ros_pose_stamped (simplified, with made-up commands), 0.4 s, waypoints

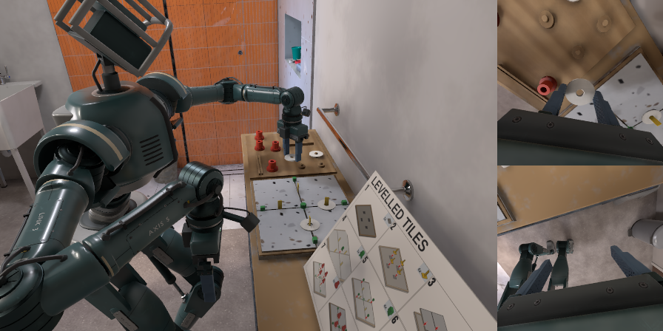R 319 -286 129, -1 0 -100, 16 -99 0, 110. L 454 333 90, 1 0 -100, 68 -73 0, 51. Base. Camera 494 -786 635, -16 87 -46, 99 15 -5
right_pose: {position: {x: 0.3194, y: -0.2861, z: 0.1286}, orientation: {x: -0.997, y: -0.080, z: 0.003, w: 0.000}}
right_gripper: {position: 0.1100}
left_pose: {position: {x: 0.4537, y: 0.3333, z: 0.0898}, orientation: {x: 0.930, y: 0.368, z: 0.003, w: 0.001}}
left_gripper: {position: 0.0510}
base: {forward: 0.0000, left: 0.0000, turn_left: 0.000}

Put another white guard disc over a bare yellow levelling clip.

right_pose: {position: {x: 0.3195, y: -0.2863, z: 0.1285}, orientation: {x: -0.997, y: -0.080, z: 0.003, w: 0.001}}
left_pose: {position: {x: 0.4347, y: 0.1655, z: 0.0870}, orientation: {x: 0.852, y: 0.524, z: -0.001, w: 0.000}}
left_gripper: {position: 0.0428}
base: {forward: 0.0000, left: -0.0001, turn_left: 0.000}
